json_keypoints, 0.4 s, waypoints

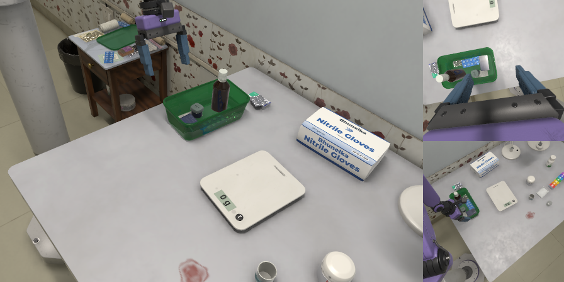R 386 -33 208, 24 -30 -92, -78 -63 0, 94. Camera 492 -782 680, 2 72 -69, 100 4 8
{"arm": {"points": [357.6, 3.3, 318.7, 430.2, 3.3, 207.4, 341.6, -68.5, 208.0]}}

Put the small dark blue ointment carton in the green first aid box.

{"done": true}
